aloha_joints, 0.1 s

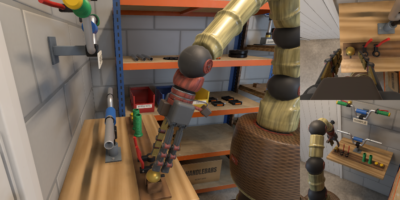R joints -32 15 21 93 -12 34 31, 604 326 116, 31 6 -95, 17 -98 -1, 60. Torso joints 155. Base. Camera 639 767 435, -2 -95 -32, -100 2 0
[-0.564, 0.265, 0.365, 1.618, -0.206, 0.596, 0.544, 0.46, 0.155, 0.000, 0.000, 0.000]

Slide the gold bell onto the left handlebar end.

[-0.555, 0.309, 0.376, 1.595, -0.197, 0.576, 0.522, 0.46, 0.155, 0.000, 0.000, 0.000]
